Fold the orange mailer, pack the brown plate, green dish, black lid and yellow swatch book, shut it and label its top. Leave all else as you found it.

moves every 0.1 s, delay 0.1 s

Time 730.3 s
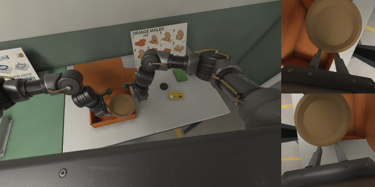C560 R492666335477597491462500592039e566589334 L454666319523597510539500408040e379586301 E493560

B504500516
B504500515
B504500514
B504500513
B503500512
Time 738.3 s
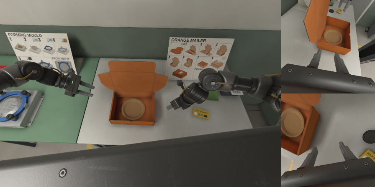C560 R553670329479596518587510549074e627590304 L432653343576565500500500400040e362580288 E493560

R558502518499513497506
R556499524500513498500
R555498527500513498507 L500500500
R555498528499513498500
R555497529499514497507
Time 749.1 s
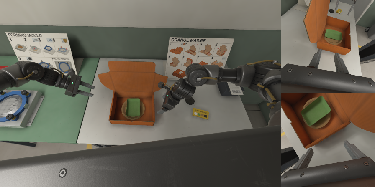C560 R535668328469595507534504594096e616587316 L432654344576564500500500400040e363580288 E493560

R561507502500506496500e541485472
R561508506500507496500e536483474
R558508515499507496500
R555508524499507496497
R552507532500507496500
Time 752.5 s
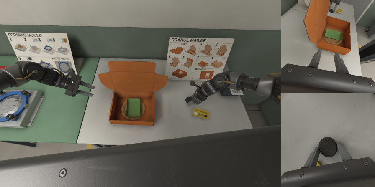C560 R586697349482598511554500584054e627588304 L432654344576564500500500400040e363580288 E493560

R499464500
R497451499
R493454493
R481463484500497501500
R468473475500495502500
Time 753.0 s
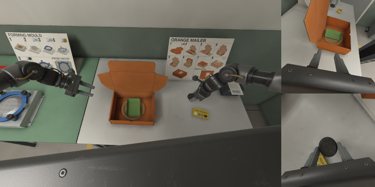C560 R584679348482598512554500584054e634578302 L432654344576564500500500400040e363580288 E493560

R458483468500493504500
R454489466500493504500e495503504
R451492466500493504500e490506509
R449493470500493504500
R446493477500493504500
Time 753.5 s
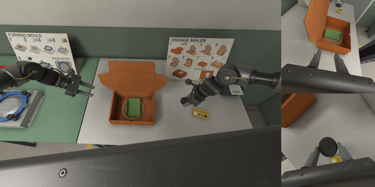C560 R564672333476597510544502590054e631580304 L432654344576564500500500400040e363580288 E493560

R443493486500493504500
R442492494500493504500
R441493498500493504500
R440494500500493503500e457511529
R441495501500493503500e453508529
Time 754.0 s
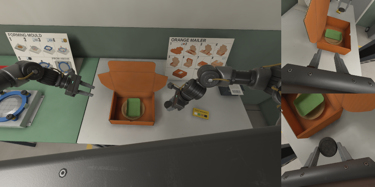C560 R536668328468595507533504594054e615587316 L432654344576565500500500400040e363580288 E493560

R442496504500494502500
R442498506501494501500
R442500507501494500500
R442501508501494500500
R442503509501495500500
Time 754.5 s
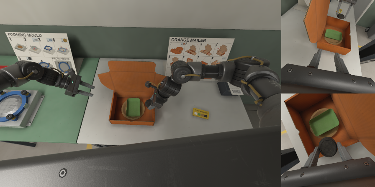C560 R508667331466594504523504597054e589591328 L432653344576565500500500400040e363580288 E493560

R445507508501495499500
R458518506501496497500
R474530503501497493500e454508500
R490540501501499491500e462511496
R499541501501500490500
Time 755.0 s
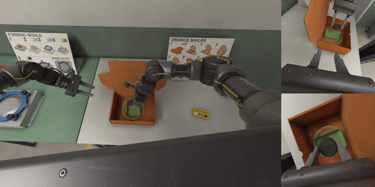C560 R488676334472596503516502599054e565594330 L432654344576564500501500400040e363580288 E493560

R503535500500500493500
R502524500
R501519500
R500515500
R501510499
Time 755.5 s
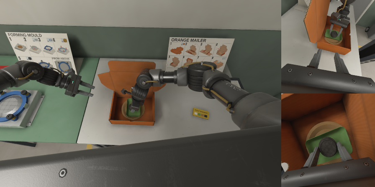C560 R488691334479598503516501599054e559600327 L432654344576564500500500400040e363580288 E493560

R500504499
hold
hold
R501500500500500500513
R501499500
R501498500
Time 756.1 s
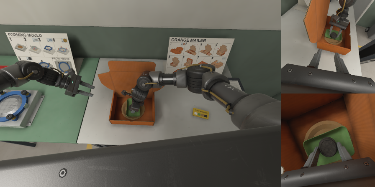C560 R488692334479598503517500599066e559600327 L432654344576564500500500400040e363580288 E493560

R500495500
R500484499
R501471498500500501505
R502458496501498505500
R506452493501497510503e536481510
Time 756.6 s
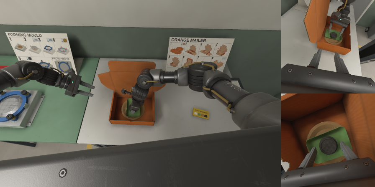C560 R488684334478597504516500599072e563596329 L432654344576564500500500400040e363580288 E493560

R521457491500497510500
R537467491499499508500
R549482492
R555492494499502502500
R558498495499502501500
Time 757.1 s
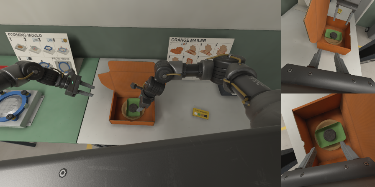C560 R505668330466594504514501599075e589590328 L432654344576564500500500400040e363580288 E493560

R558499496499503500503
R558500496e554488479
R557501497500502499504
R559504497500503498500
R559506497499503497500
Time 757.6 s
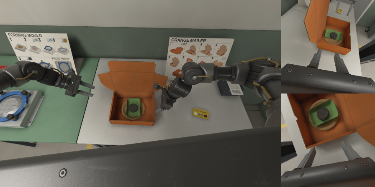C560 R533668328467594505519502598079e615586317 L432654344576564500500500400040e363580288 E493560

R559507498499503497500
R558506499500503497500
R559506498500503497500
R557506498500503497504
R559507498500503496500e530482472
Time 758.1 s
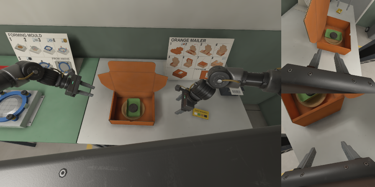C560 R558671327472596505523501597079e633580302 L432654344576564500500500400040e363580288 E493560

R558507498500503496500
R559506498500503497500
R558507498499503497500
R556510498500503497500
R552515498500503497500
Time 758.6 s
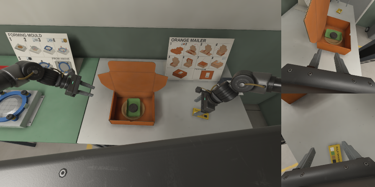C560 R587674326477597506528501596083e644572289 L432654344576564500500500400040e363580288 E493560

R536525498500502498503
R518532500
R505525500
hold
R500502500
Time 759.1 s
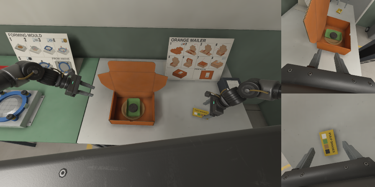C560 R599685325479598506530500595086e644575287 L432654343576565500500500400040e363580288 E493560

hold
hold
hold
hold
R500510500500500500489
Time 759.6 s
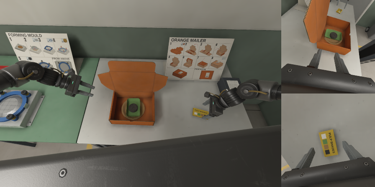C560 R599686325480598506530500595086e644576287 L432654344576565500500500400040e363580288 E493560

R499519499500501500500
R499522499e492511508
R499518499e493509507
R500514501
R500513500500500500475
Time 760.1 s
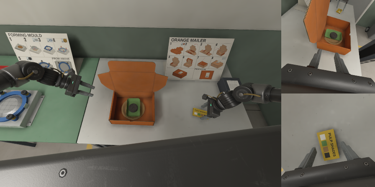C560 R599694325480598506531500595075e641580289 L432654343576565500500500400040e363580288 E493560

R501509500
R500505499
R500503500
hold
R500503500500500499495
